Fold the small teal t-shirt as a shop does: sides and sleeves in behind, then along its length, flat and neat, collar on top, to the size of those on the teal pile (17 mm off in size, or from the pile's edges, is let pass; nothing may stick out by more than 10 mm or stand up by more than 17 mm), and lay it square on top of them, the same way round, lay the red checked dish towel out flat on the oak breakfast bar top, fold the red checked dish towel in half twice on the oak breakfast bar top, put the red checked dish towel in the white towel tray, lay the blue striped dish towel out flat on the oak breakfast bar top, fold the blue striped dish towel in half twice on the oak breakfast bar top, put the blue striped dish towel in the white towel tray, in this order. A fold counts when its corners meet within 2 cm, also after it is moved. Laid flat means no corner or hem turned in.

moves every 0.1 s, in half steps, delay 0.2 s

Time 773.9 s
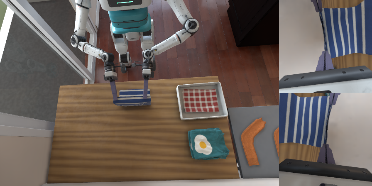C572 R447728308515535407501406465003e377719415 L493728310491535407499594535003e563693411

hold
hold
hold
hold
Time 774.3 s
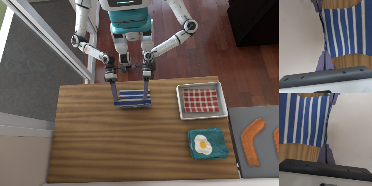C572 R447730307516535407501406465003e378719415 L493730309491535407499594535003e562694411

R500498500498500500500 L500498500498500498500
hold
hold
hold
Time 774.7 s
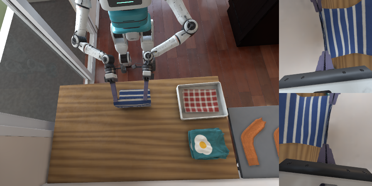C572 R447730307515534407502406466003e378719415 L493730309491534406499594534003e562694411

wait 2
R501510494 L500510492
R501520487 L501520485
R501522485 L500524482
R500522484500502500500 L500522484500502502500
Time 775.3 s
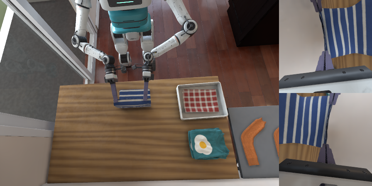C572 R447731306515534407502406466003e378719415 L493731308491534406499594534003e561694411

R501522485 L500520484
R502520489 L501520485
R499516506 L501518504
R499514523 L499514525
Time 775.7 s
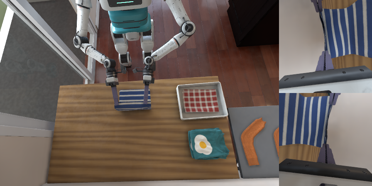C572 R447736303515534407501406466003e381720415 L493736304490534406499594534003e559697411

R498514527 L500512529e512502508
R499516525e489508513 L499516525
R499520523e490508512 L498518521
R499518523e493510514 L499520523
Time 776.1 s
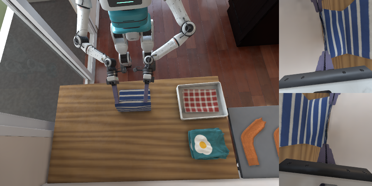C572 R447739307515534407501406466003e380723418 L493739309490534406499594534003e560698412

R498522527 L500524529
R499526531 L499526533
R499530533 L499528533
R499526531 L499526531
